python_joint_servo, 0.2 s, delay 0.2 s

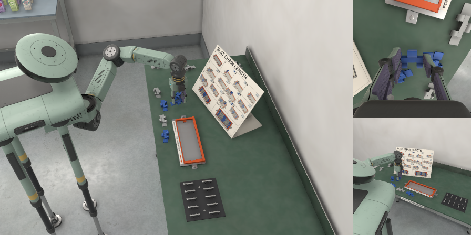R joints -48 115 81 97 65 96 -138, 713 -46 951, 0 1 -100, -100 8 0, 42. Torso joints 572. Base. Camera 70 -1339 2349, 30 61 -73, 90 -44 -1
arm.servo_j([-0.830, 2.000, 1.405, 1.689, 1.126, 1.676, -2.410])
arm.gripper.move(0.042)
torso.move(0.572)
base.move(0.000, 0.000, 0.000)

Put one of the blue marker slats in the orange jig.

arm.servo_j([-0.592, 1.970, 1.389, 1.691, 1.151, 1.690, -2.465])
arm.gripper.move(0.034)
